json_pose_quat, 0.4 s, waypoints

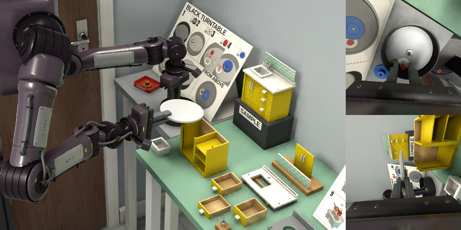R 427 -96 175, 93 34 -11, -10 -4 -99, 7. L 549 155 49, 0 -1 -100, -84 -54 0, 22. Base. Camera -81 -1435 1154, 30 77 -56, 94 -35 3
{"right": {"position": [0.427, -0.096, 0.175], "rotation": [0.546, -0.611, 0.427, -0.382], "gripper": 0.007}, "left": {"position": [0.549, 0.155, 0.049], "rotation": [0.003, 0.877, -0.481, 0.001], "gripper": 0.022}, "base": [0.000, 0.000, 0.000]}

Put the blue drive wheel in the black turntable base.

{"right": {"rotation": [0.547, -0.610, 0.427, -0.382], "gripper": 0.000}, "left": {"position": [0.554, 0.168, 0.073], "rotation": [0.003, 0.877, -0.481, 0.000], "gripper": 0.038}}
